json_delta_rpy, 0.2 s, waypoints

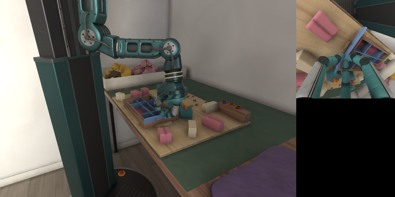R 271 71 76, -32 23 -92, -75 54 39, 0, tips 0 -11 152, 6 3 151, -6 3 151. Base. Camera 488 -470 374, -44 82 -37, 89 46 -2

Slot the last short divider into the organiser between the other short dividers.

{"arm": {"position": {"x": 0.0, "y": 0.0, "z": 2.1}, "rotation": {"roll": 0.0, "pitch": 0.1, "yaw": 0.0}, "grip": 0.15, "thumb": {"thumb_x": 0.0, "thumb_y": 24.4, "thumb_z": -15.1}, "index": {"index_x": -25.6, "index_y": -15.0, "index_z": -21.1}, "middle": {"middle_x": 25.0, "middle_y": -14.7, "middle_z": -21.4}}, "base": {"forward": -0.1, "left": 0.0, "turn_left": 0.0}}
